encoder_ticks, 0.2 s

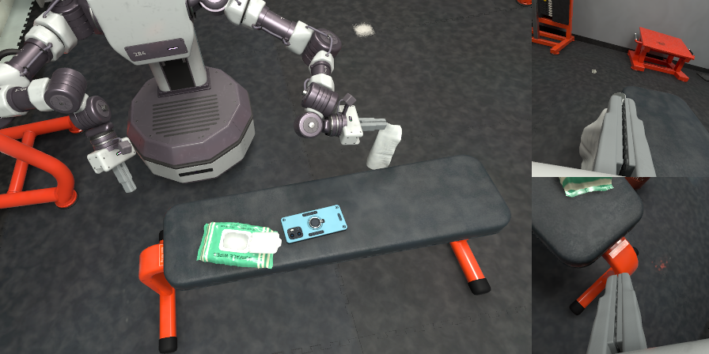R joints 89 32 -79 119 -84 -32 106, 575 -94 510, 60 18 -78, 75 -45 48, 0. L joints 40 59 -38 94 -42 -115 130, 502 626 525, 8 99 -13, 100 -8 1, 2. Torso joints 220. Camera 1094 235 1301, -53 3 -85, 16 98 -7
3062,2416,1149,3400,1092,1683,3252,0,2499,2717,1613,3121,1576,735,3528,2,220

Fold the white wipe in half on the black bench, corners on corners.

3062,2417,1149,3400,1092,1683,3252,0,2501,2715,1610,3114,1575,737,3531,1,220
